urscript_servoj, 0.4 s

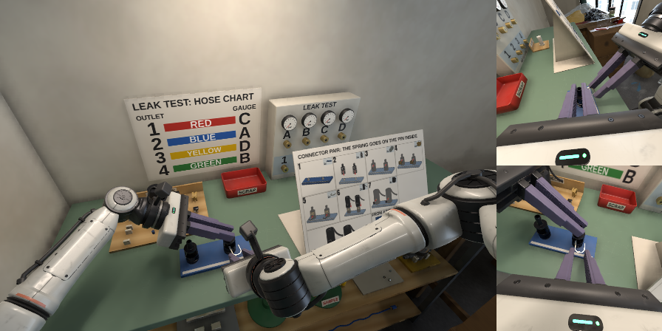R joints 77 33 -112 119 -163 71 -81, 500 -79 44, 71 13 -69, 18 -98 -1, 24. L joints 49 11 -42 59 92 -73 -73, 549 -61 83, -6 -85 -52, -100 7 0, 12. Torso joints 390. Base. Camera 156 -21 558, 80 -19 -56, -23 -97 0
servoj([1.3508, 0.5761, -1.9518, 2.0830, -2.8493, 1.2464, -1.4125]) # right
rq_move(206) # right
servoj([0.8620, 0.1929, -0.7253, 1.0296, 1.6099, -1.2729, -1.2766]) # left
rq_move(231) # left
set_torso([0.390])
set_base([0.000, 0.000, 0.0000])

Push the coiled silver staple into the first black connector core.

servoj([1.4125, 0.4307, -2.0426, 2.1031, -2.8582, 1.4431, -1.1818]) # right
rq_move(218) # right
servoj([0.8610, 0.1925, -0.7255, 1.0285, 1.6097, -1.2720, -1.2781]) # left
rq_move(238) # left
set_base([0.000, 0.000, 0.0002])
